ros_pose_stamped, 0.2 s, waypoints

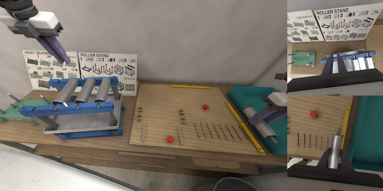R 510 -433 130, 0 0 -100, 19 -98 0, 39. L 445 463 346, 26 15 -95, 31 -95 -7, 16. Base. Head 15 45. Camera 148 21 533, 68 19 -71, 27 -96 0
right_pose: {position: {x: 0.5100, y: -0.4331, z: 0.1298}, orientation: {x: 0.996, y: 0.094, z: 0.001, w: 0.002}}
right_gripper: {position: 0.0392}
left_pose: {position: {x: 0.4454, y: 0.4635, z: 0.3457}, orientation: {x: -0.977, y: -0.148, z: -0.140, w: 0.055}}
left_gripper: {position: 0.0157}
base: {forward: 0.0000, left: 0.0000, turn_left: 0.000}
head: {pan: 0.270, tilt: 0.790}

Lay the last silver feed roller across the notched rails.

right_pose: {position: {x: 0.5100, y: -0.4333, z: 0.1706}, orientation: {x: 0.995, y: 0.098, z: -0.001, w: 0.000}}
right_gripper: {position: 0.0005}
left_pose: {position: {x: 0.4453, y: 0.4637, z: 0.3455}, orientation: {x: -0.978, y: -0.148, z: -0.136, w: 0.053}}
head: {pan: 0.261, tilt: 0.792}
